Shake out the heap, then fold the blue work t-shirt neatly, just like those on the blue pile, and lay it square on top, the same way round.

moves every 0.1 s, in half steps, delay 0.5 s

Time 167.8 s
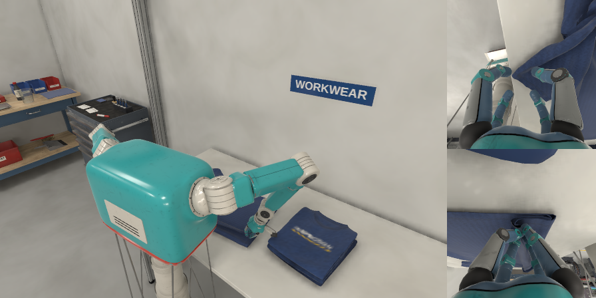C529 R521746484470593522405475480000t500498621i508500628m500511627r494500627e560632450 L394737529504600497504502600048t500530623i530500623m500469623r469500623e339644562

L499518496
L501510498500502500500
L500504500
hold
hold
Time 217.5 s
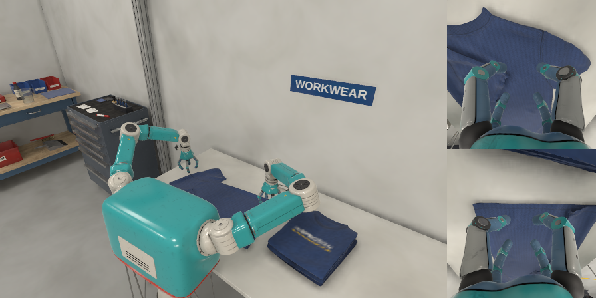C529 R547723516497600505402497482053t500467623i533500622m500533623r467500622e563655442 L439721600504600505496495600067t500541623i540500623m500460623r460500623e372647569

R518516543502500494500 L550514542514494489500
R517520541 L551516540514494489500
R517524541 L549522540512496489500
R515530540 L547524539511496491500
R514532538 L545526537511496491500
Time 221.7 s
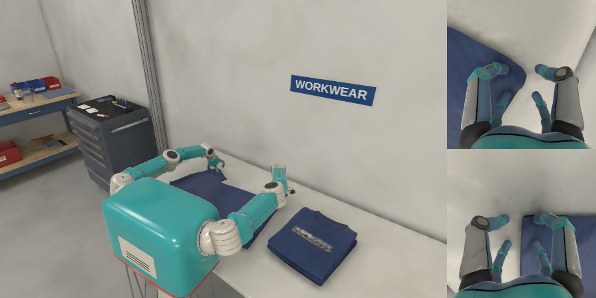C529 R563750546502600503402502483056t500466623i535500623m500534623r465500623e542681477 L480748636526589537478468592060t500537623i536500624m500464623r464500624e420685562

hold
Lm500498500
Rt500504501i496500501m500496501r505500500 L499502498t500494500i496500500m500505500r506500500
R497500497
Rt500505500i496500500m500495500r505500500 L497502497t500494499i496500500r506500499
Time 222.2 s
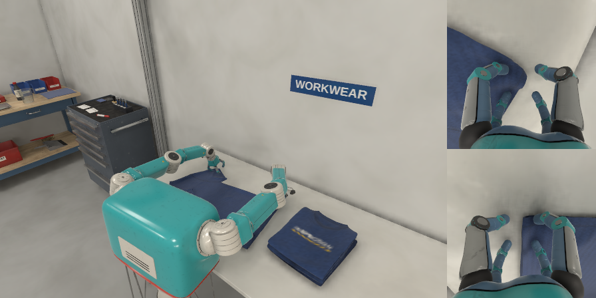C529 R563751546502600503402502483056t500466623i534500623m500534623r465500623e542681477 L480748636526589537478468592060t500537623i536500623m500464623r464500624e421686561

R497500497t500506500i495500500m500494500r505500500 L495502494t500494499i496500500m500505500r506500499
R497500497t500506500i495500500m500494500r505500500 L495502494t500495500i496500501m500505500r506500500
R497500495t500506500m500495500r506500500 L497502495t500496500i496500500m500504500
Rt500506500i496500501m500494500r506500500 L497502495t500496500i496500500m500504500r505500500
R499500496t500506500i496500501m500494500r506500500 L495502494t500495500i496500500m500504500r505500499
R497500495t500506500i496500501m500494500r506500500 Li497500501m500504501r505500500
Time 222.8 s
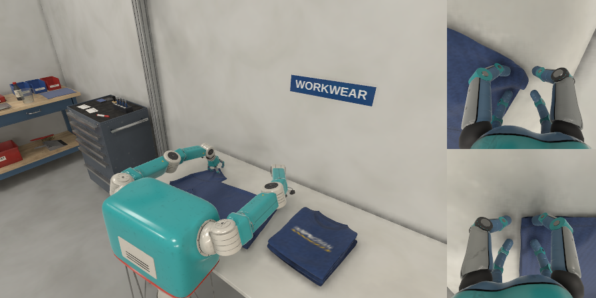C529 R563751546502600502402502483049t500469624i531500623m500532624r469500623e543681476 L480748636526589537478468592051t500532623i533500623m500468623r468500624e420686562

R497500495t500506500i495500500m500494500r506500500 L497502497t500496500i497500501m500504501r505500500
R497500495t500506500i495500500m500494500r506500500 L497502495t500496500i497500501m500504500r504500500
Rt500506500i495500500m500494500r506500500 L495502494t500496500i496500501m500505500r505500500
R499500496t500506499i495500500m500493499r506500499 Lt500496500i496500500m500505500r505500500
R499500496t500506499i495500500m500493499r506500499 L497502495t500496500i496500500m500504500r505500500
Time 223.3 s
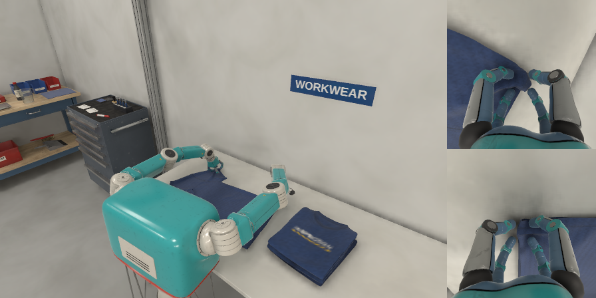C529 R562751545502600503402502483031t500479624i525500623m500524624r478500623e544681475 L479749635526589537478468592035t500524623i525500622m500475623r476500623e416683565

R497500495t500506500i495500500m500493499r506500500 L497502495t500496500i496500500m500505500r505500500
R497498495i495500500m500494500r505500500 L495502496t500496500i497500501m500504500r505500500
R497498495t500505500i495500500m500494500r506500500 L495502496t500495500i497500501m500504500r506500500
R497500495t500507499i494500500m500494499r507500499 Lt500495500i497500501m500504501r506500500
R497500495t500507499i494500500m500492499r508500500 L497502495t500495500i497500501m500504501r506500500
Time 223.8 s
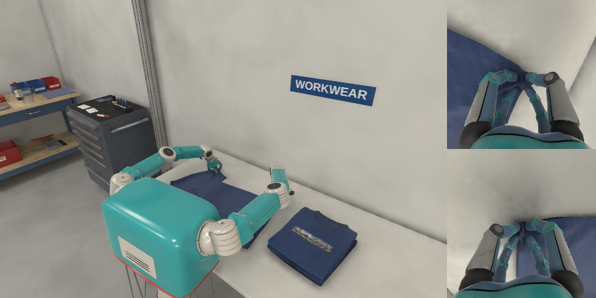C529 R561751545502600503402502483015t500488623i517500623m500516624r486500624e545680474 L478749634526589537478468592022t500518623i518500623m500482623r483500623e414682566

R497500495t500502498i492500499m500491499r510500500 L495502494t500495500i496500500m500505500r507500499
Rt500510494i488500494m500487493r513500493 Lt500495500i495500500m500506500r509500500
Rt500520488i475500484m500474483r526500481 L497504497500500500500t500494499i494500499m500507499r510500500
R499504498t500528481i466500473m500465470r535500468 Lt500492498i493500499m500502498r504500497
Rt500528480i465500471m500463469r537500467 Lt500495498i494500499m500504498r505500496
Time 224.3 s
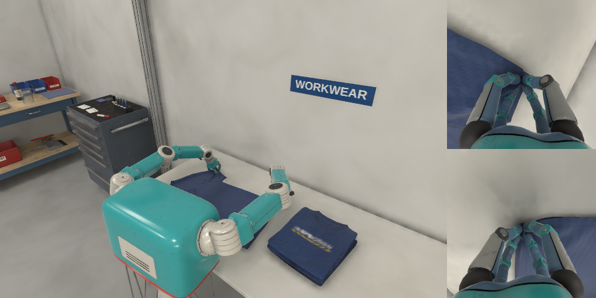C529 R561750544502600503402503483005t500493625i513500624m500511625r490500625e547679473 L477750633526589537478468592010t500511623i512500623m500488623r489500624e412681567

Rr536500468 Lt500488493i484500491m500519490r523500489
Lt500480486i473500480m500530480r536500479
Lt500475481i466500471m500537470r544500468
Lr541500467
hold
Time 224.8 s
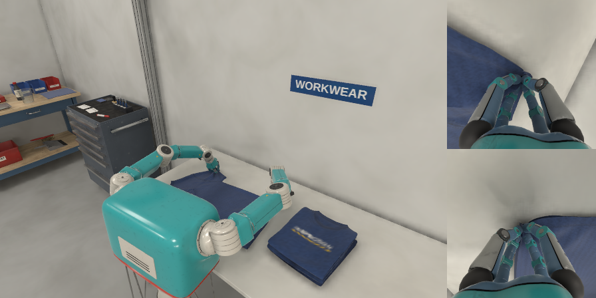C529 R561750543502600503402503483002t500495625i511500625m500510625r493500626e547679472 L477750632527589537478468592005t500508625i510500625m500490625r491500628e411680568

hold
R499500498 L499500498
R499498498 L499494498
R499492498 L497484497499500502500
R499486496 L495472494498500501500
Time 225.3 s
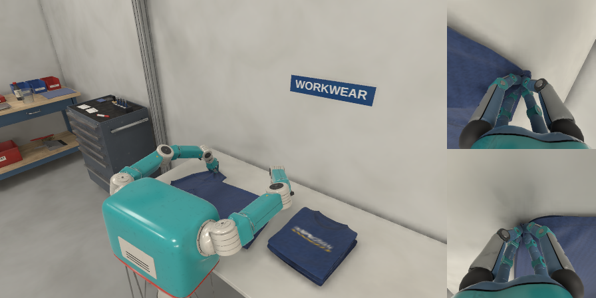C529 R561750543502600503402503483001t500495624i510500624m500509625r493500626e547679472 L477750632527589537478468592001t500506624i509500624m500491624r496500627e411680568

R500480494 L492460491497500503500
R498478493 L491452489
R496476493 L489450486497500503500
R496476493 L488448484495500503500
R497476491498500501500 L485448479495500503500
R495476488 L483448474494500505500
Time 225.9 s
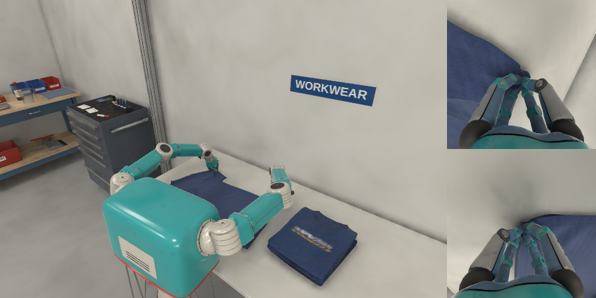C529 R561749543502600503402502483001t500495624i510500624m500509625r493500626e548678472 L477747632526590536478469592001t500506624i509500624m500492624r496500627e410677568

R491476487498500501500 L478446470494500505500
R490476484498500501500 L477450466493500504500
R490478484498500501500 L475454465492500506500
R490480484 L476458463492500506500
R488482484499500502500 L474462463489500507500
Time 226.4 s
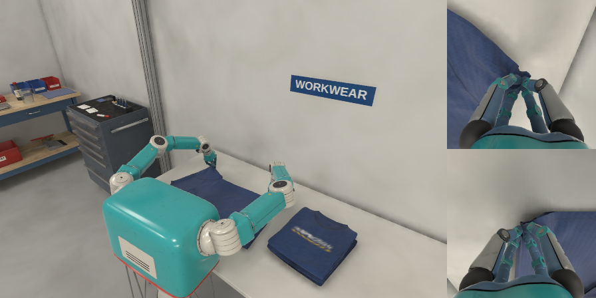C529 R560743541502600502402502483001t500495624i510500624m500509625r493500626e550675470 L473733627523592533479471594001t500506624i509500624m500492624r496500627e404667570

R487482481499500502500e510482486 L472466460487500509500
R485484479e512480483 L471470458487500509500
R485486479 L471472458487500509500
R487488481 L474478463489500507500
R488490484 L478484470492500506500
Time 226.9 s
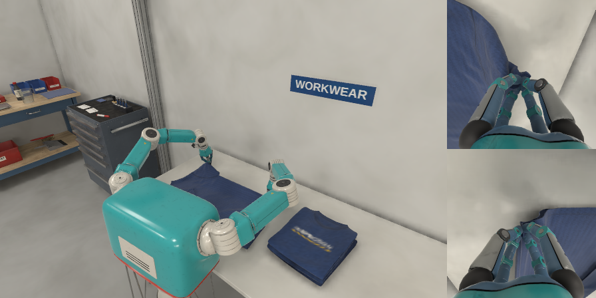C529 R558738537501600500401501483001t500495624i510500624m500509625r493500626e552671466 L467721618518595527481477595001t500506624i509500624m500492624r496500627e396655570

R491492487 L484490478
L492492485497500503500
L496494493498500501500
R499498498
hold
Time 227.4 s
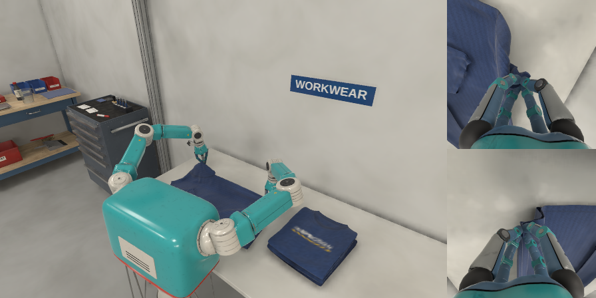C529 R554735533500600500402500483001t500495624i510500624m500509625r493500626e555666462 L460715607511598517482486597000t500506624i509500624m500492624r496500627e390649569

hold
hold
hold
hold
hold
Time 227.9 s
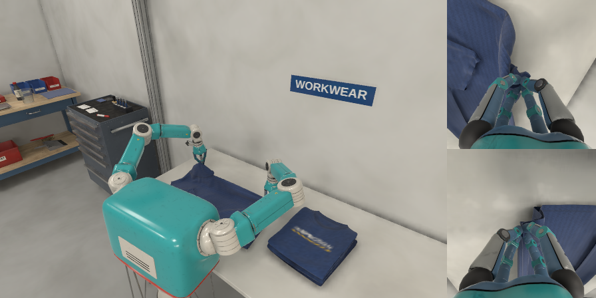C529 R553735532500600500401500483001t500495624i510500624m500509625r493500626e556666460 L458714605510599514482488598000t500506624i509500624m500492624r496500627e388647569

R499496498 L495496494499500502500
R497496495 L492496491498500501500
R496496493 L488496484495500503500
R492496491 L484496476494500505500
R491496489 L478496468492500506500
R489496486 L473496465489500507500
R490498484 L472496462487500509500
R488498484 L472498460487500509500e487488496
R488498484 L472500460489500509500
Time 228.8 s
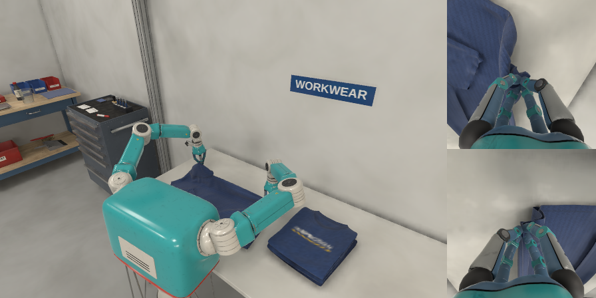C529 R553734531500600500402500483001t500495624i511500624m500509625r493500626e557665460 L457714603508599512482489598000t500506624i509500624m500492624r496500627e387647569

R488500484 L470502460489498507500
R488504484 L468514459489498507500
R488506484 L470524460489500507500
R488508484 L470530460489500507500
R489510486 L472532460489500507500
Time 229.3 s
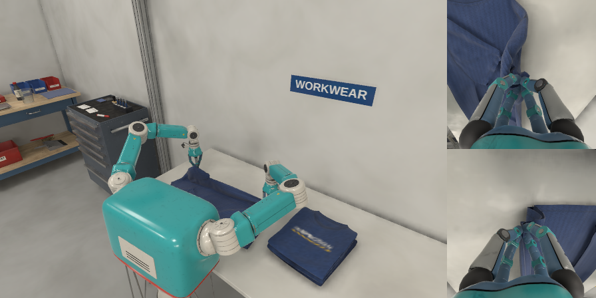C529 R550735528500600500401500483001t500495624i511500624m500509625r493500626e558664457 L450714594502600503483498599000t500505623i509500624m500492624r496500627e383645568

R489510486 L474532463490500505500
R491508487 L477530466493500504500
R493508489 L478530468494500505500
R493508489e500498500 L478530470494502505500
R493510489 L479530473494500505500
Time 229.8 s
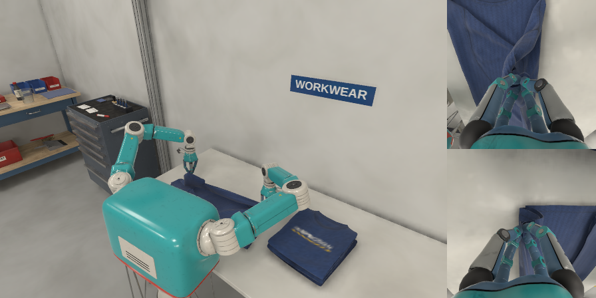C529 R548736524500600500401500483001t500495624i511500624m500509625r493500626e560664454 L443718584495600494482505598000t500505623i509500624m500492624r496500627e378645568

R493508489 L481530473495500503500
R493510489 L482530476495500503500
R495510490 L484528478495500503500
R494512492 L487528481497500503500
R492512491 L489528482497500503500e503506503
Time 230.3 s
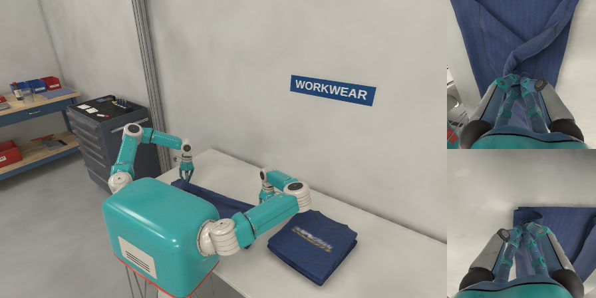C529 R545740521500600500401500483001t500495624i511500624m500509625r493500626e561665453 L436728574490599486482512598000t500505623i509500624m500492624r496500627e375648569

R494512492 L490524484
R496510493 L491518489498500501500
R497506495 L493512494
R499500498 L497504495
R499498498 L499500498
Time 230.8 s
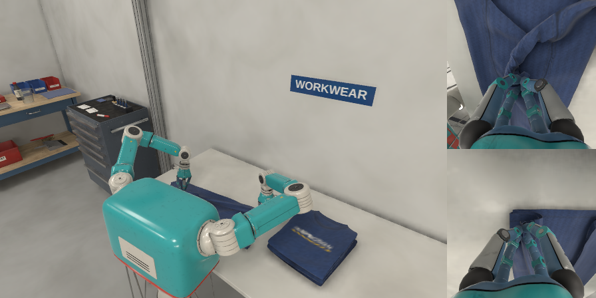C529 R544743519500600500402500483001t500495624i511500624m500509625r493500626e561666452 L431736568487598482481515597000t500505623i509500624m500492624r496500627e374652571

hold
hold
hold
hold
hold
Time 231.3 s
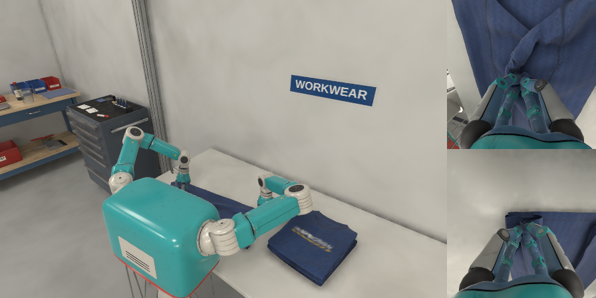C529 R543746517500600500402500483001t500495624i511500624m500509625r493500626e562667452 L430741565486597480481517597000t500505623i509500624m500492624r496500627e374653571

hold
R500496500 L500492500
R499492502 L502488501
R501488502 L503478505503500497500
R503486505 L506470508506500495500
R506482508 L511462514506500495500
R507480511 L513458519506502495500
R507480511 L516456524507500496500
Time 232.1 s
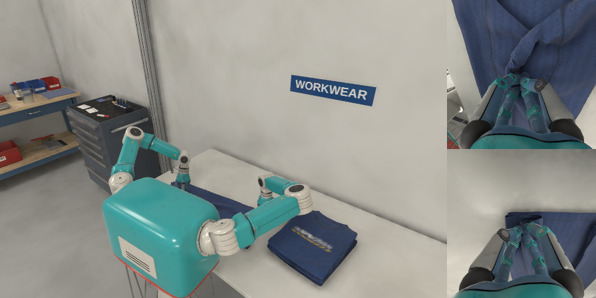C529 R543746517500600500402500483001t500495624i511500624m500509625r493500626e562667452 L430741565486597480481517597000t500505623i509500624m500492624r496500627e374653571

R507480511 L518458524508500494500
R509482513 L521460527508500494500
R511484514 L522464530508500494500
R511486514 L524468532510500495500
R511488514 L525468535511502493500
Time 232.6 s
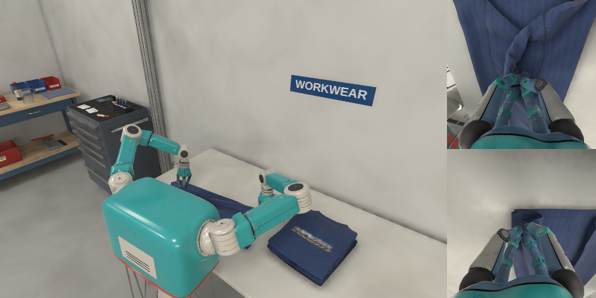C529 R544742519500600500401500483001t500495624i511500624m500509625r493500626e561666452 L432733569489598485482513597000t500505623i509500624m500492624r496500627e373650570

R512488516 L528470540511502491500
R511488518 L530470545513500491500
R513490519 L534472548512500493500e524492497
R514490517 L536474548511500493500e528494498
R514492517 L535478550511500491500
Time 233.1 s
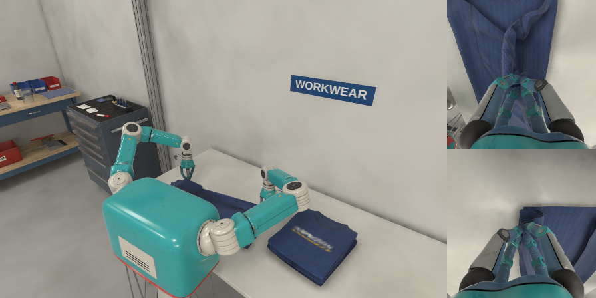C529 R547738524500600500402500483001t500495624i511500624m500509625r493500626e560665454 L439723578495600493482506598000t500505623i509500624m500492624r496500627e374646569

R511492518 L535482550513500491500
R511496518 L534488548513500491500
R514496517 L534492546513500491500
R512498514501500498500 L532498545511500493500
R511500514 L531504543511500493500
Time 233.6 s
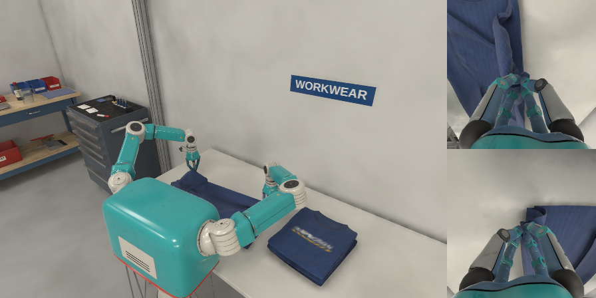C529 R551736529500600500401500483001t500495624i511500624m500509625r493500626e558666458 L448717591503600503483497598000t500505623i509500624m500492624r496500627e379645568

R512504516502500499500 L531510543511500493500
R512508516 L529516542510500495500
R511510514502500499500e490504512 L529524542510500495500
R511510514 L530528540511500493500
R510512516502500499500 L528530540509500492500
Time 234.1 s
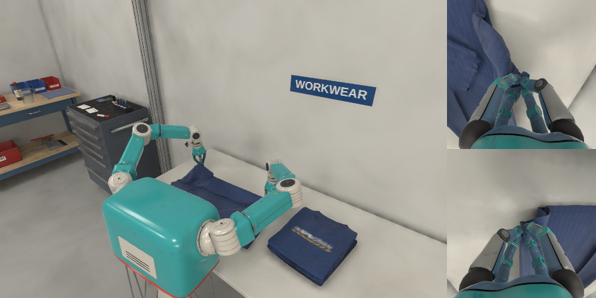C529 R554736533500600500402500483001t500495624i511500624m500509625r493500626e556667462 L458715605510599514482488598000t500505623i509500624m500492624r496500627e387648569

R511516514502500499500 L526534537508500494500
R509512511 L524532532508500494500
R506508508 L518526524508500494500
R503504505501500498500 L510516516
R501502502 L508508509
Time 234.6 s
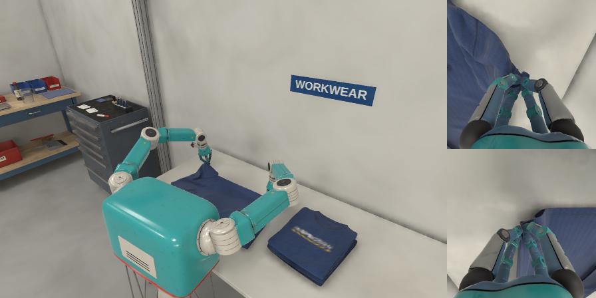C529 R558739538501600501402501483001t500495624i510500624m500509625r493500626e553669466 L466722617516596522481481596000t500505623i509500624m500492624r496500627e396654570

R502500501 L503504503502500499500
hold
hold
hold
hold
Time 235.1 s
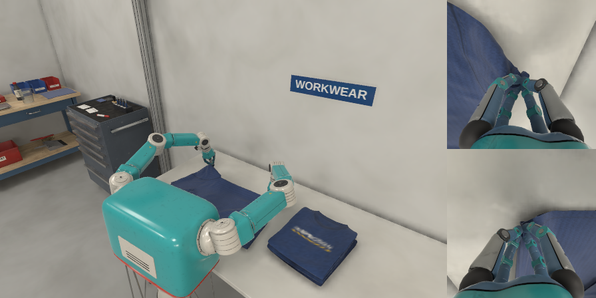C529 R560743541502600502402502483001t500495624i510500624m500509625r493500626e551673469 L472730624519594527480477595000t500505623i509500624m500492624r496500627e403663570

hold
hold
hold
hold
hold
R499496498 L497494497
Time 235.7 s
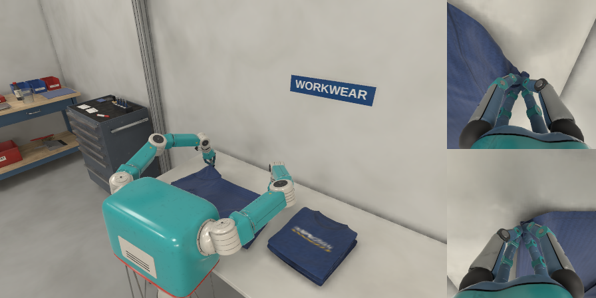C529 R560743541502600502402502483001t500495624i510500624m500509625r493500626e550673469 L472730625520594528480476595000t500505623i509500624m500492624r496500627e403664570

R497494495 L496490493
R495492494502500501500 L493484488
R496490493502500499500 L488478484
R494488492 L482472478
R491486489502500499500 L479468473
R491484487 L478470470
R491486487502500499500 L480472469
R491488489 L480476469
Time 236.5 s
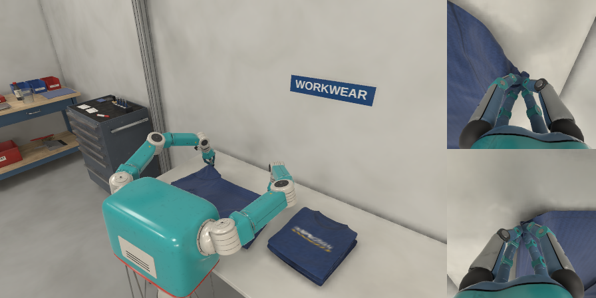C529 R559742540502600503402502483001t500495624i510500624m500509625r493500626e551673468 L471728623520594528480476595000t500505623i509500624m500492624r496500627e402662570

R491490487502500499500 L478480468
R491490487502500499500 L476486468
R491490487505500497500 L476488468
R489492486506500495500 L475490465
R490492484506500495500 L475492465501500498500e471478493
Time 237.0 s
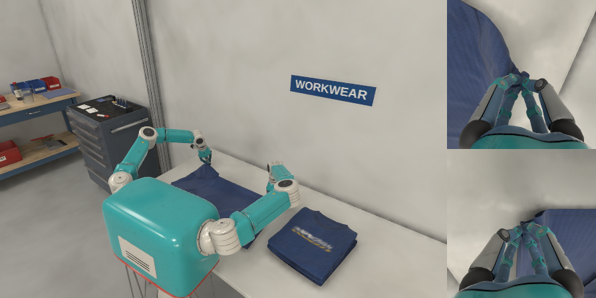C529 R557740538503600505402504483001t500495624i510500624m500509625r493500626e554670464 L466721616520594528480475595000t500505623i509500624m500492624r496500627e393654570

R489492486505500497500e508484481 L475492465502500499500
R489494486505500497500 L475492465
R488494486506500495500 L475494465501500498500
R488496484506500495500 L474496467501500498500
R489496486507500496500 L476498468502500499500
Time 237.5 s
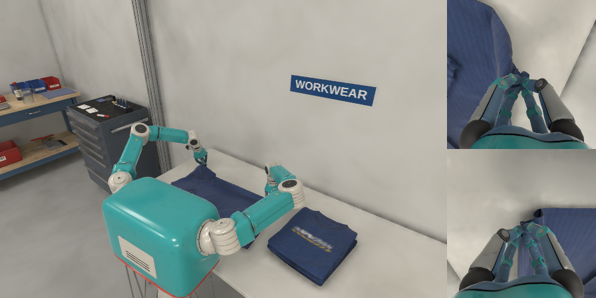C529 R555738535506599509402508483001t500495624i510500624m500509625r493500626e557667460 L460719607520594529480475595000t500505623i509500624m500492624r496500627e384648569

R491498487507500496500 L478502468502500499500
R491500487507500496500 L478506468503500497500
R491500487508500494500 L478510468505500497500
R489502486508500494500 L478516470505500497500e482494497
R489504486508500494500 L478518470
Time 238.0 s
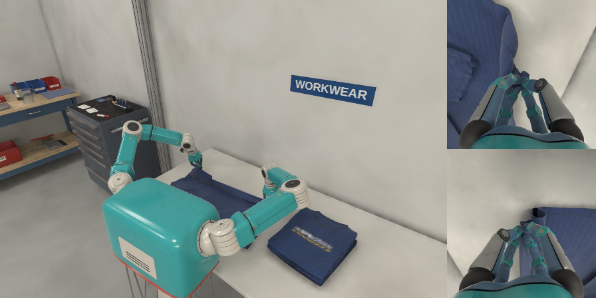C529 R553737531510599514402512484001t500495625i510500624m500509625r493500626e559664455 L453718598521593530480474594000t500505623i509500624m500492624r496500627e376644568

R491506487506500495500 L480520471503500497500
R491506489507500496500 L479522473503500497500
R491504489508500494500 L481520473505500497500
R491504487508500494500 L481520473505500497500
R491506489508500494500 L481522473505500497500
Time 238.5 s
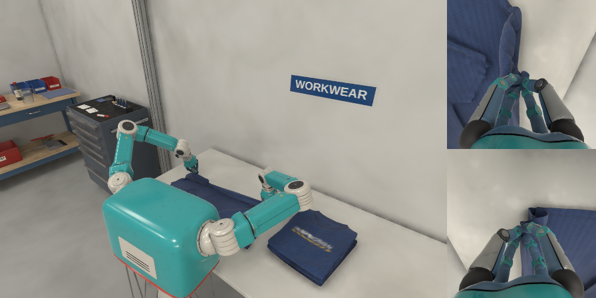C529 R550738528515597521403518485001t500495625i510500624m500509625r493500625e561662451 L447721590524591534479471593000t500505623i509500624m500492624r496500627e370642567

R491508489508500494500 L482524476505500497500
R493508489508500494500 L484524476505502497500
R493508489508500494500 L484526476503502497500
R493510489508500494500 L485526479503500497500
R493510489508500494500 L487524481505500497500e500514506
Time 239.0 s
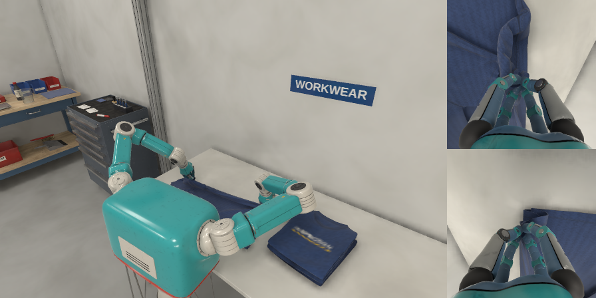C529 R549740526519594528404524486001t500495625i510500624m500509625r493500625e562662448 L442727583526589537478468592000t500505623i509500624m500492624r496500627e366644567

R493508489508500494500 L488522484505500497500e503514505
R492508491508500494500 L490522484e500516506
R494508492507500496500 L489522486502500499500e505518506
R495506494505500497500 L493516489
R497504495502500499500 L496508493501500498500
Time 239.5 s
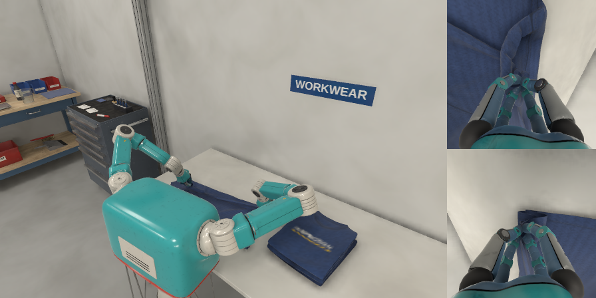C529 R547743523525590535405530488001t500495625i510500624m500509625r493500625e564664446 L438735578529587541477465591000t500505623i509500624m500492624r496500627e364649568

R497502497502500499500 L497504495
hold
hold
hold
L498498499
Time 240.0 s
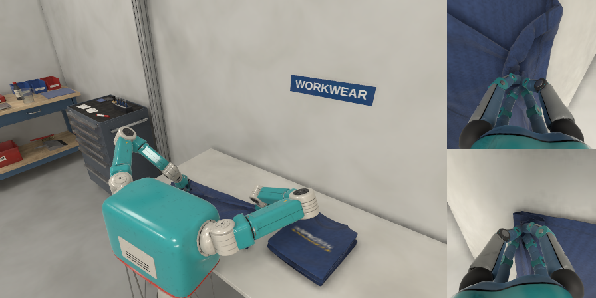C529 R546746522528587540407535490001t500495625i510500624m500509625r493500625e564666445 L436741574530585543477463590000t500505623i509500624m500492624r496500627e364652570

hold
R499498498 L499498498502500501500
R497498495 L497498495
R496496493501500498500 L496498493
R497496491 L493498489
R495496490502500499500 L493500488
R495498490 L493500488
R496498493502500499500 L493500488
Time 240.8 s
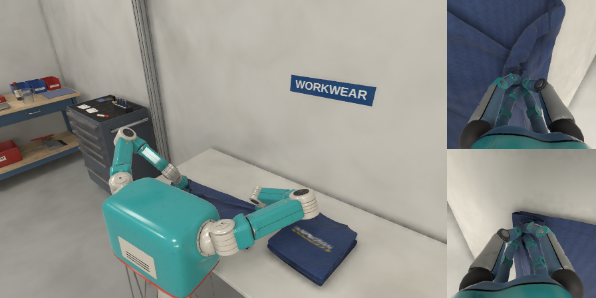C529 R545746522528587541407535490001t500495625i510500624m500509625r493500625e565667445 L436741574530585543476463590000t500505623i509500624m500492624r496500627e364653570

R494496492 L491500487
R495496490501500498500 L491498487
R497496491501500498500 L493498488
R496498493 L495500490
R497498495
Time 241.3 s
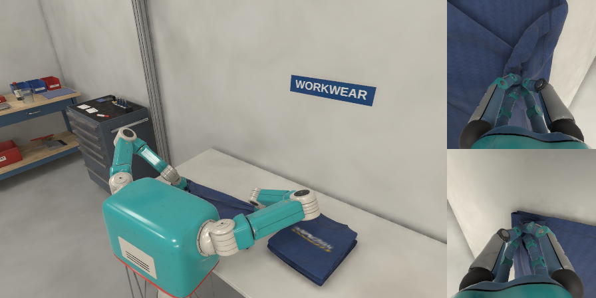C529 R544746520529586542407536491001t500495625i510500624m500509625r493500625e565667444 L435742572530585544477462590000t500505623i509500624m500492624r496500627e364654570

L497498495
hold
hold
hold
hold
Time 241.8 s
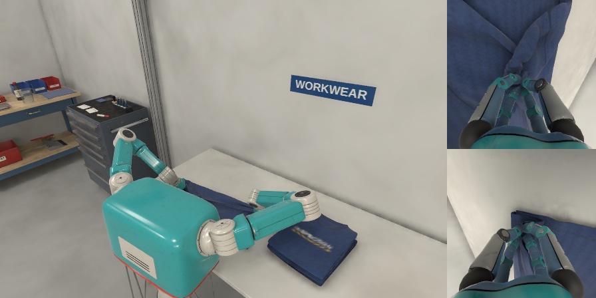C529 R543746518530585543408537491001t500495625i510500624m500509625r493500625e565667443 L433742569530585544476462590000t500505623i509500624m500492624r496500627e363655570

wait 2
Rt500525482m500464470r535500470 Lm500534471r539500468
Rt500521485i472500478m500471477r527500478 Lt500483487i472500479m500527479r531500476
Rt500500496i491500492m500491491r505500493 Lt500501496i492500491m500507492r509500490
Rt500486498i509500498m500510497r484500499 Lt500515500i510500498m500488499r484500498
Rt500484499i513500499m500514498r483500498 Li514500500m500484500r482500497
Rt500481500i515500500m500516500r482500499 Lt500518502i515500501m500482501r477500498
Rt500491501i509500501m500510502r491500500 Lt500508501i509500501m500490501r487500499
Rt500497501i503500501m500503501r497500501 Lt500503500i503500500m500497500r495500500
hold
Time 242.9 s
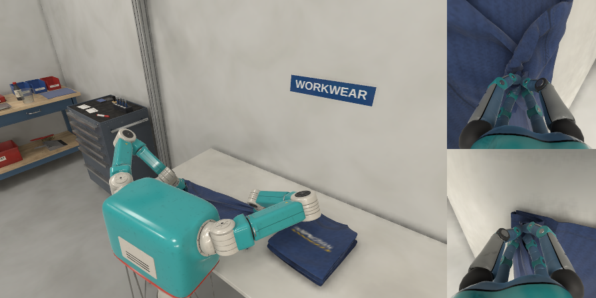C529 R543746518530585543408537491002t500494624i511500624m500510625r493500625e565667443 L433742568530585544477462590000t500506623i510500624m500492624r496500627e363655570

Rt500501500 Li499500500
Rr501500500
hold
hold
hold
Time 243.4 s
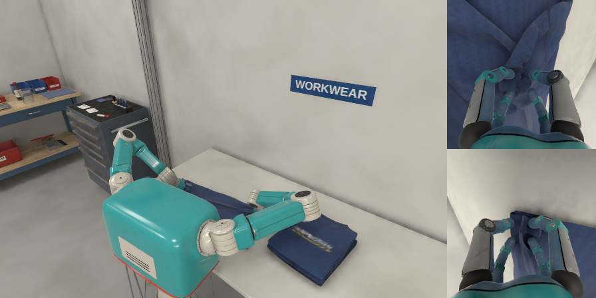C529 R543746518530585543408537491035t500476623i524500623m500524623r476500623e565667443 L433742568530585544477462590035t500524623i524500623m500476623r476500623e363655570

R499494498 L500490500
R497488497 L500482500
R497478497 L498472499e494478492
R497472497 L498462499
R499468498 L498456501497502503500
R499462498 L497454503494502507500
R499460498498500501500e498470491 L500454508491504510500
R500462500494500505500e495470496 L500456513486506512500
R502460501492500506500e495472494 L499460516483506516500
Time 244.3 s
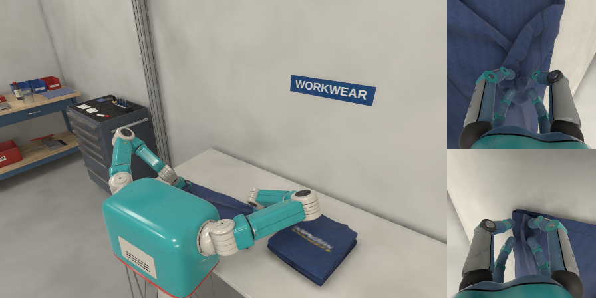C529 R543744517530585543408537491035t500476623i524500623m500524623r476500623e565666442 L433739569530585544477462590035t500524623i524500623m500476623r476500623e362653569

R502460501489500507500e495474494 L500462521483506516500
R503460503487500509500e494474498 L501464525483506516500
R503462503487500509500e494478500 L500468527483506514500
R503464503489500507500e494480500 L503474526483506514500
R503468503492500506500 L501480523486506512500
